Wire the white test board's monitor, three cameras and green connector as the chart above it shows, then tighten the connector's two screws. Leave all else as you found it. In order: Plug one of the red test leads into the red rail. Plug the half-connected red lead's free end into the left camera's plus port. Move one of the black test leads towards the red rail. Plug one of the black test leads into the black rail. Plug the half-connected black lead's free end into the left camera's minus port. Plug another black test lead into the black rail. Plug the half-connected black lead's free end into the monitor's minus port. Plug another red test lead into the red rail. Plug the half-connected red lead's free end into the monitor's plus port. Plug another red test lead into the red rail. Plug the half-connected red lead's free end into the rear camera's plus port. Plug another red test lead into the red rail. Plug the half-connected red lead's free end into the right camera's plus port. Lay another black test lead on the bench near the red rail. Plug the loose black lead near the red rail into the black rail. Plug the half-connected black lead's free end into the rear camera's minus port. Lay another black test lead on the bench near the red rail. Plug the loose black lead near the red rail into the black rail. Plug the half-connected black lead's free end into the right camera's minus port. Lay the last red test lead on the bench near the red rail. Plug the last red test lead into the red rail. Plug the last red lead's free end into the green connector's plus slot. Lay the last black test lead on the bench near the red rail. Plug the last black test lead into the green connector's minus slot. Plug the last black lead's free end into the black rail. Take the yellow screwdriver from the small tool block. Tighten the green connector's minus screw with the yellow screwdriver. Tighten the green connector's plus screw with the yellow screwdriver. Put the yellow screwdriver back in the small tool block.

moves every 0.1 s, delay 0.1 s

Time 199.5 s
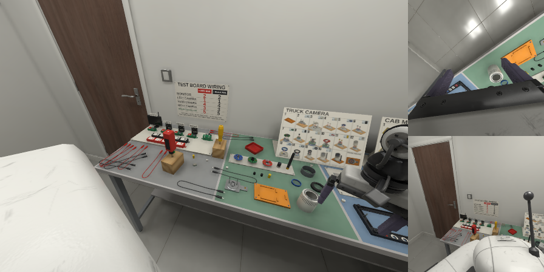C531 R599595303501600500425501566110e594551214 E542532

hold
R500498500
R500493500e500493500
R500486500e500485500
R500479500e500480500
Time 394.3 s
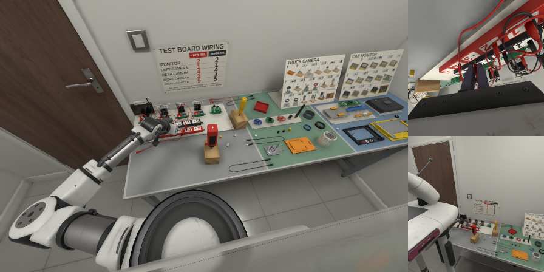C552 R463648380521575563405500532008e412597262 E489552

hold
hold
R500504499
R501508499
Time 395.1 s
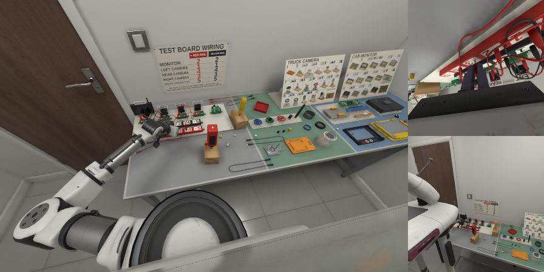C552 R463651380521575563405500532008e412599261 E489552

R500503500
hold
R500502500500500500500
hold
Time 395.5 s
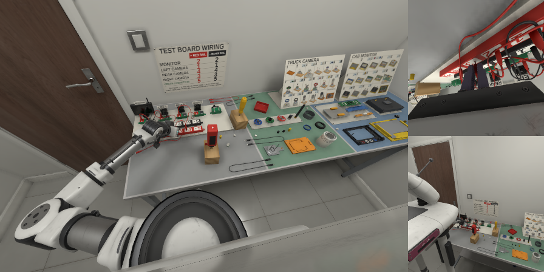C552 R463651380521575563405500532008e412599261 E489552

hold
R500503500
R500504501
R500506501
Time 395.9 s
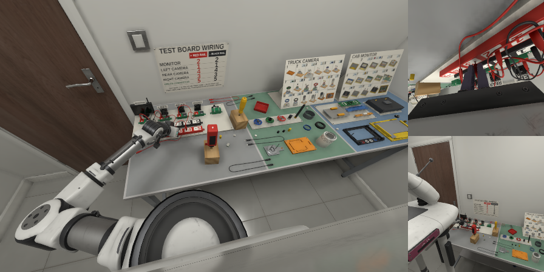C552 R463652380521574563405500532008e412600261 E489552

R500507501
R500507501
R500508501
R500509501
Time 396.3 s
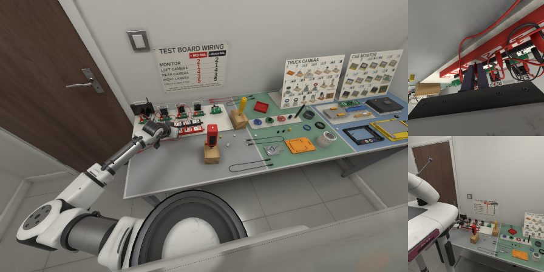C552 R463652380521574564405499532008e413600261 E489552

R500510501
R500510501
R500507501
hold
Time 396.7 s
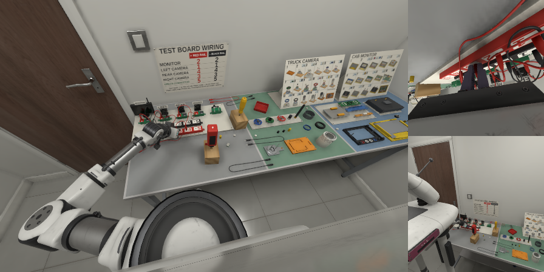C552 R463654380521574564405499532008e413601261 E489552

hold
R500502501
R500498500
hold
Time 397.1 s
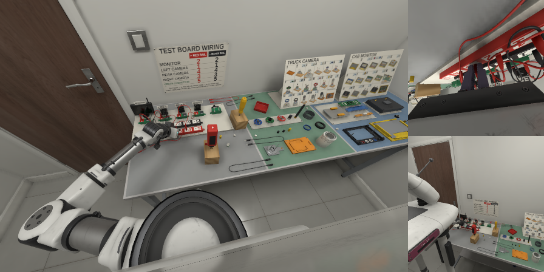C552 R463653380521575563405500532008e413601261 E489552

hold
R500498500500500500511
R500499500
hold
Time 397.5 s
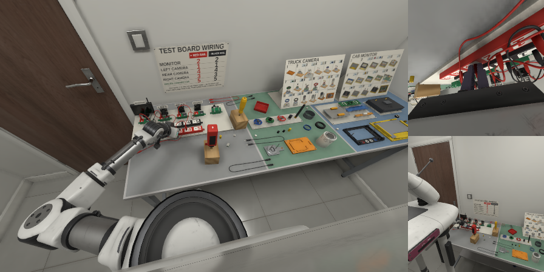C552 R463653380521575563405500532008e413600261 E489552

hold
hold
hold
hold
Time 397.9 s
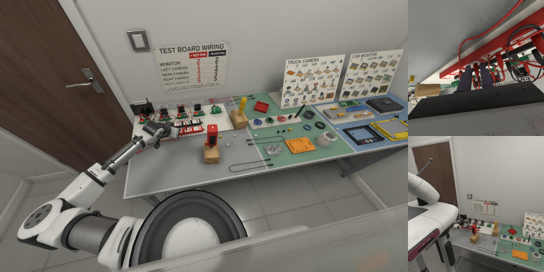C552 R463653380521575563405500532019e413600261 E489552

hold
R497491494e497491494
R495480488e494484487
R494467485e493478483
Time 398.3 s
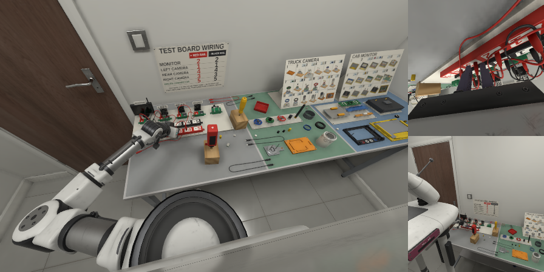C552 R462650378521575563405500532019e412599260 E489552

R494458485500500500503e494473485
R492452488497502501500
R490455491493504502500
R483471491486507505500
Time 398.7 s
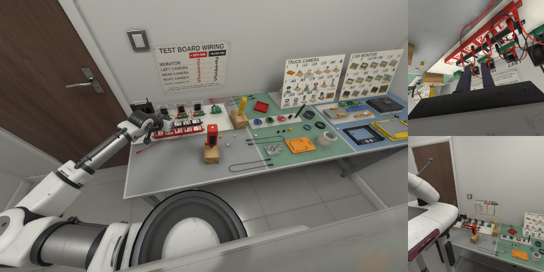C552 R458629371521578559406500535022e409582254 E489552

R475488489480511509500
R472495487478513511500
R472497486478513511500
R472499487478512513500
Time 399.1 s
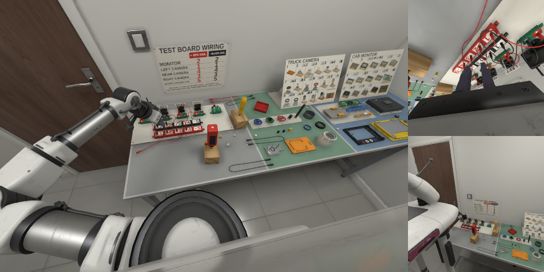C552 R447625366517594529414500551022e410568263 E489552

R472501487479512514500e509473528
R472503487480513515500e511474529
R471504486480513516500
R471506487481512518500
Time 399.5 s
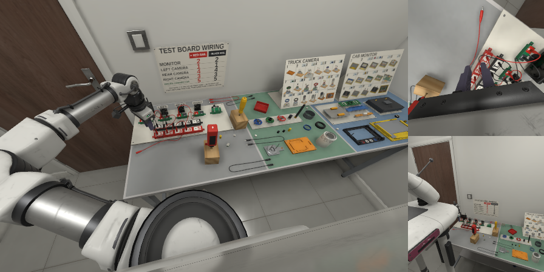C552 R435626360498600497425500567022e414558275 E489552

R472508487482512519500
R473510487483513519500
R475512488484513520500
R481519492485513521500e513496526
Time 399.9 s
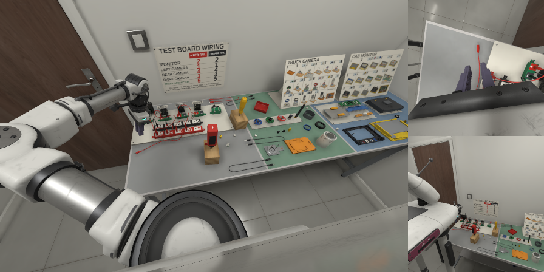C552 R424630354468591475439500579022e419554285 E489552

R488528495487512520500e514505531
R494537498490510517500e513513530
R499540499493508513500
R500534500496505508500
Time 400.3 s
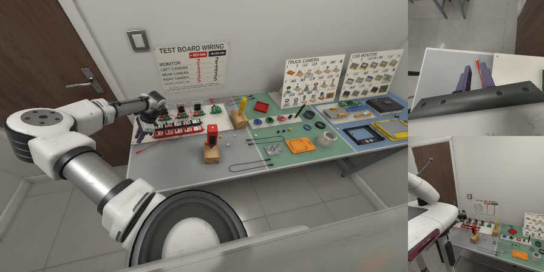C552 R420642353444577469451500587022e423556294 E489552

R500524500
R500513500
R501504500500500500500
hold
